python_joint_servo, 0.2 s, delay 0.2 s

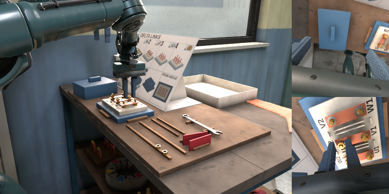R joints 101 -6 -116 64 -67 71 160, 496 71 78, 0 1 -100, -99 12 0, 20. L joints 108 52 -89 83 -81 107 -147, 498 321 266, 0 0 -100, 0 -100 0, 110. Torso joints 386. Base. Camera 79 -711 355, 50 81 -31, 85 -53 0
right.servo_j([1.769, -0.103, -2.021, 1.119, -1.168, 1.246, 2.798])
right.gripper.move(0.020)
left.servo_j([1.883, 0.904, -1.547, 1.454, -1.405, 1.859, -2.565])
left.gripper.move(0.110)
torso.move(0.386)
base.move(0.000, 0.000, 0.000)

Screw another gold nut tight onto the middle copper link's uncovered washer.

right.servo_j([1.741, -0.093, -1.976, 1.117, -1.217, 1.275, 2.315])
right.gripper.move(0.019)
